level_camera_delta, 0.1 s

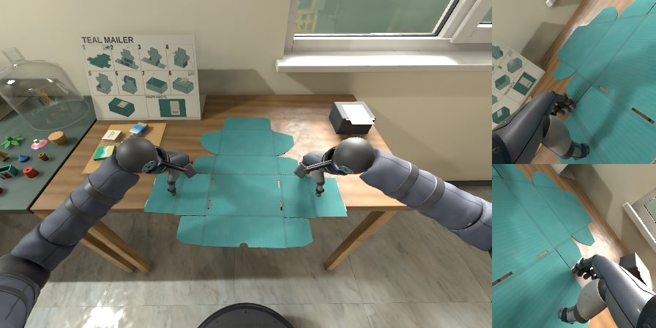R 196 501 371, 12 99 -5, -25 8 97, 72, tips 15 3 124, 21 89 126, 4 90 125, -12 91 122, -27 92 108. L -196 501 374, -12 99 -4, -27 -7 -96, 72, tips 15 -3 124, 21 -90 125, 4 -90 125, -12 -91 122, -27 -91 108. Base. Head 0 49. Camera 1300, 0 75 66, 100 0 0

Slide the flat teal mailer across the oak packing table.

R498500498499498500499t500500500i501499500m500500500r500500500l500500500 L498501492498499501499t500500500i500502500m500500500r500500500l500499500 B500500500
